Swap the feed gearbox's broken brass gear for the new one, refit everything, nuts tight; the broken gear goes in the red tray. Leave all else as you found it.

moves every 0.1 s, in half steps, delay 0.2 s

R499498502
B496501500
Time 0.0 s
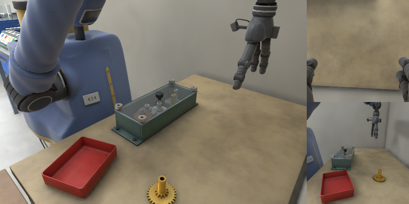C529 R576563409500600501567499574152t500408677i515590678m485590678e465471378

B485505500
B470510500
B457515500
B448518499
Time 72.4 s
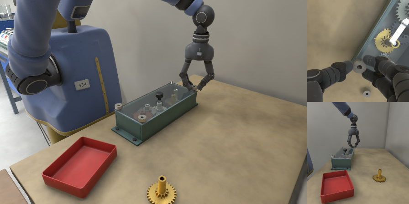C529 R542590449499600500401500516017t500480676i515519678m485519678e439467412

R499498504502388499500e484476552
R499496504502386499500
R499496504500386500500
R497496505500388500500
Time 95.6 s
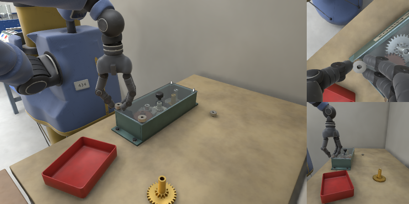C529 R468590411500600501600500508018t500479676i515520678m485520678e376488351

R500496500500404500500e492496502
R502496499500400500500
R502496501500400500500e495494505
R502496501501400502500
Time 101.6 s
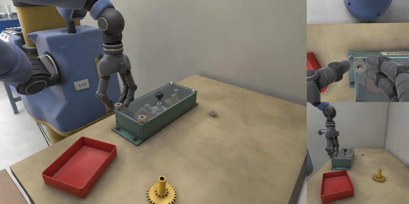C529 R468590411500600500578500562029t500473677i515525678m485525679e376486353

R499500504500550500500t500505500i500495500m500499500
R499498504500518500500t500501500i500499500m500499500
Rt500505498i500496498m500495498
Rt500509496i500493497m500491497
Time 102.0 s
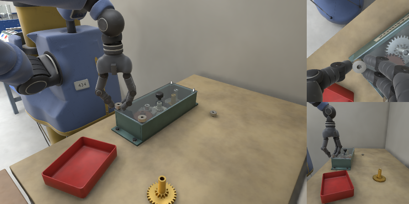C529 R468590411500600500600500509020t500479677i515520678m485521679e376487352

R499498502500488500500t500511496i500492497m500491497
R501498502500452500500t500511496i500491497m500490497
R500498500500418500500t500509497i500493498m500492498e494500502
R500496500500402500500t500507497m500493498
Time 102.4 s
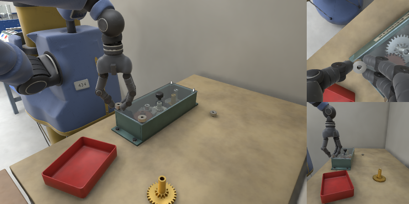C529 R468590411500600500599500511017t500480676i515519678m485520678e376487351

R500496500500400500500t500509497e493494506
R502498501500402500500t500510496i500492497m500491497
R502496501500402500500i500491497e496494507
R502498501500400500500
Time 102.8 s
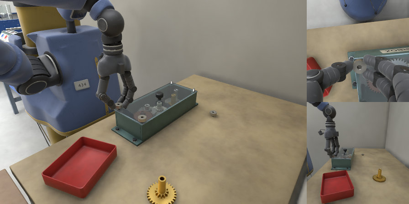C529 R468590411500600500573500568017t500480676i515519678m485520678e375486352

R503498503500400500500e497496505
R503496503500400500500
R503496503498400501500e498494507
R503498503498400501500
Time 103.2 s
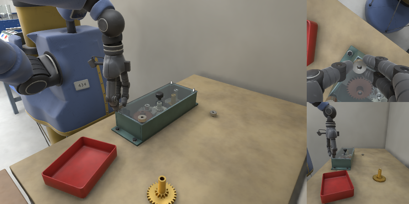C529 R468590411500600500510499599017t500480676i515519678m485519678e375485354

R501496504500400500500e496494507
R501496504501400502500
R502498506500400500500e497494505
R502498506500400500500
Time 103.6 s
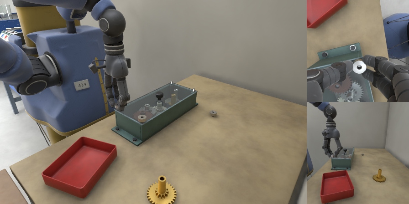C529 R469590411500600500449500586017t500480676i515519678m485519678e375484355

R500496506500402500500e493496504
R500496506500400500500
R500496506500400500500e493496506
R500496506500400500500
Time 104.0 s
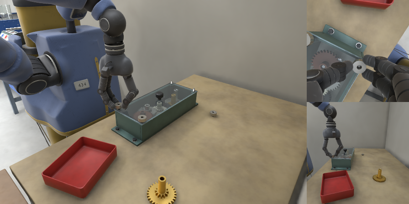C529 R469590411500600500403500522017t500480676i515518678m485519678e375482357

R498496507500402500500e493494506
R497498505501400502500
R497496505501400502500e493496504
R497496505501400502500
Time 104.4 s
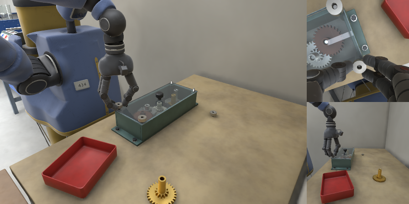C529 R469590412500600500412500453017t500480676i515519678m485519678e374480358

R495496505500400500500e488498503
R497496503502400499500e488496503
R497496503502400499500
R497498503500402500500e490498503
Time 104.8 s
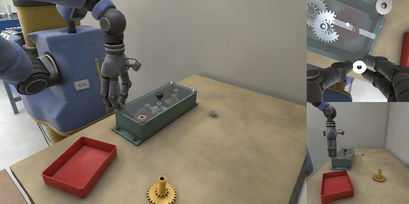C529 R469590412500600500457500410017t500480676i515519678m485519678e373479360

R496498501500402500500
R496496501501400502500e491496506
R496496501501416502500t500506498i500495499m500495498
R497496503500454500500t500501500i500499500m500499500
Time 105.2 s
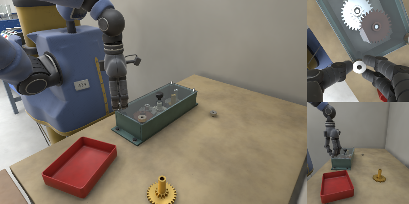C529 R468590412500600500527500404017t500480676i515519678m485519678e372478361

R499496502500504500500t500499500i500501500m500501500
R501496502500552500500t500497500i500502500m500502500e501504496
R501496504498586501500t500496499i500503499m500503499
R501496504498600499500t500496500i500504500m500504500e502506491
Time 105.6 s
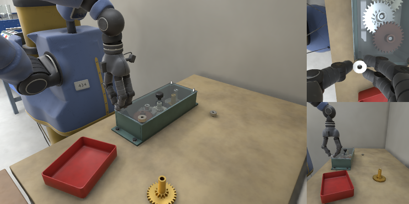C529 R468590412500600501565500424019t500479676i515520678m485521678e371478361

R503498503499600498500i500503499m500503500
R502498501500600500500e501510489
R502498501500600500500t500499500i500501500m500501500
R502496501498600501500t500499500e502506493
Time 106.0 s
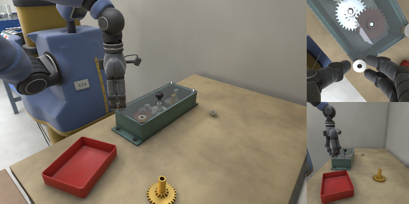C529 R468589412501600500506500400027t500475676i515524678m485524678e372478360

R502498501498598501500
R502498501499598498500e502508491
R502498501499598498500t500499500
R500498500500600500500e500510492
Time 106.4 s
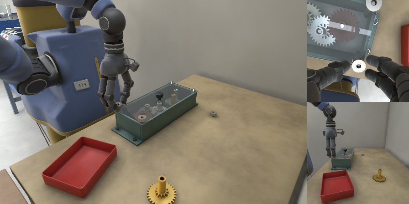C529 R469589412500600500438500421029t500474676i515525678m485525678e373480359

R500498500498600501500
R500498500498600501500e502508491
R501498502500598500500
R500498500499598498500e499510490
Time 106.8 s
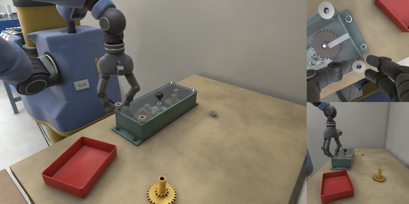C529 R469590411500600500402500482030t500473676i515525678m485525678e374481358

R498498501498598499500
R498498501498598501500e498508492
R499498502500600500500
R499498502500600500500e497510490
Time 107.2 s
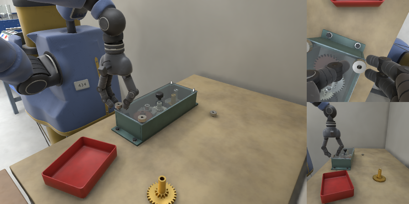C529 R469589411500600500414501551030t500473676i515525678m485525678e374482356

R496498501500598500500
R497498503500598500500e500508492
R499498502498600501500
R499498502498600501500e500506494
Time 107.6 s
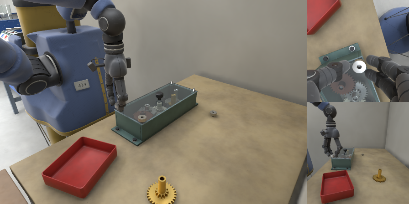C529 R468589411500600500469500595030t500473676i515525678m485525678e375484355

R497498503500598500500
R497498505499598498500e496510491
R497498505499598498500
R499498504500600500500t500501500i500499500m500498500e500508492
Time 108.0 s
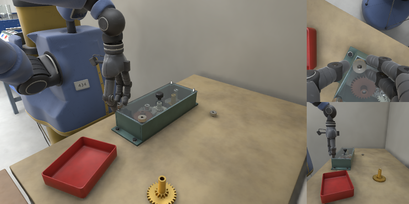C529 R468590411500600500539500592030t500473676i515525678m485525678e375485353

R499498504500600500500t500509500i500495500m500495500
R499500504498600501500m500495500e502508493
R499500504500580500500t500504500i500495500m500495500
R499498504500544500500t500499500i500499500m500499500
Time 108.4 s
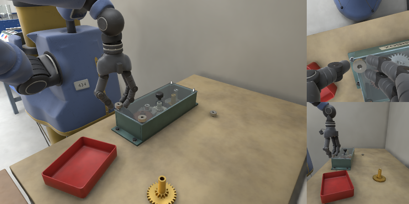C529 R468590411500600500590500544026t500475676i515524678m485523678e375486352

Rt500504499i500498499m500497499
Rt500509497i500495498m500494498
Rt500512495i500491497m500490496
R501498502500482500500t500509497i500493498m500492497
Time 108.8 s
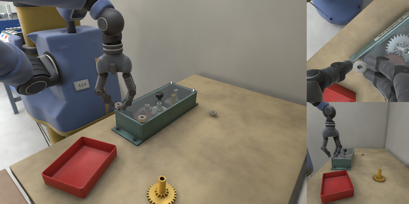C529 R467590411500600500600500507020t500479677i515521678m485521679e376487351

R501498502500444500500t500507498m500493498e494498502
R502496501500414500500i500494498
R502498501500404500500t500508497e495496503
R502498501500404500500t500510496i500493498m500492497
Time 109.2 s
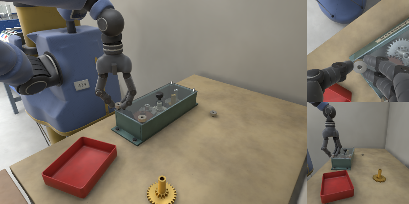C529 R467590411500600500597500525017t500481676i515520678m485520678e376487352

R501496502500402500500t500512496i500493498m500492497e495496503
R502498501500402500500
R503498503500402500500e495494505
R503498503500402500500
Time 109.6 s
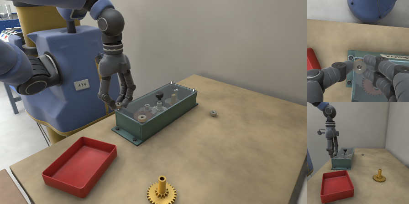C529 R468590411500600500558500581017t500480676i515519678m485520678e375486353

R503498503500402500500e497496505
R501498504501404502500
R502498506501404502500e497496505
R502498506500400500500
